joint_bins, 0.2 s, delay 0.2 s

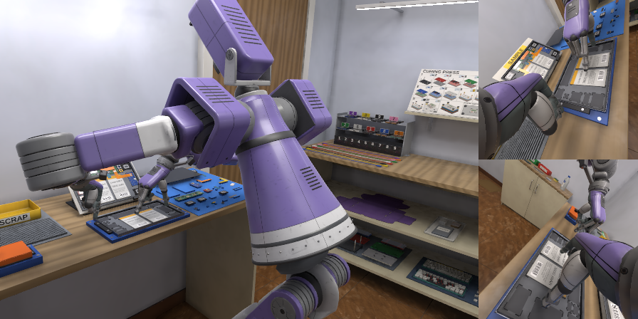R joints 77 21 -67 104 67 -66 -20, 400 98 849, 0 5 -100, -1 100 5, 71, tips 15 -12 123, 16 105 124, 6 44 79, -10 40 66. L joints 57 83 -48 118 86 -41 -17, 423 285 865, -1 1 -100, -71 71 1, 0, tips 21 -44 80, 17 -47 124, 7 -43 74, -10 -40 66. Torso joints 414. Base. Camera -536 728 1316, 64 -72 -25, -74 -67 5

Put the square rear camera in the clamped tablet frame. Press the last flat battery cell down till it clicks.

128 128 128 128 128 128 128 179 128 132 129 127 126 128 128 128 128 128 128 128 128 128 128 128 128 128 128 0 128 128 128 128 128 128 128 128 128 128 128 128 128 128 128 128
